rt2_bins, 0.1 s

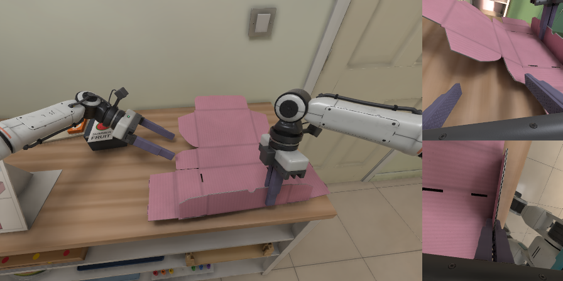R 413 -122 37, -31 2 -95, -91 -30 29, 3. L 569 188 54, 5 -82 -57, -91 -27 31, 128. Base. Head 6 45. Camera 151 8 504, 71 7 -70, 10 -99 0

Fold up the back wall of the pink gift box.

0 128 128 128 128 128 128 255 130 119 128 123 126 130 0 128 128 128 128 128
